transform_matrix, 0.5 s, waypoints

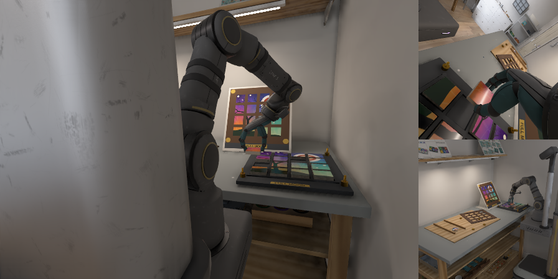R 430 -66 79, 0 0 -100, -1 100 0, 43, tips 13 11 104, 18 67 105, 4 67 105. Base. Camera -265 -177 273, 91 36 -22, 35 -93 -6
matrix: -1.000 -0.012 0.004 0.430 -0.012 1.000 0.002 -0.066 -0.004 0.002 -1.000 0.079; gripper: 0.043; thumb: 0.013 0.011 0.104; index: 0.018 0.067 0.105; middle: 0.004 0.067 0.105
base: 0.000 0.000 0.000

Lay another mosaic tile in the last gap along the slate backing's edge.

matrix: -1.000 -0.013 0.003 0.431 -0.013 1.000 0.001 -0.065 -0.003 0.001 -1.000 0.079; gripper: 0.028; thumb: 0.012 0.024 0.102; index: 0.018 0.058 0.104; middle: 0.004 0.062 0.104
base: -0.003 -0.025 0.000
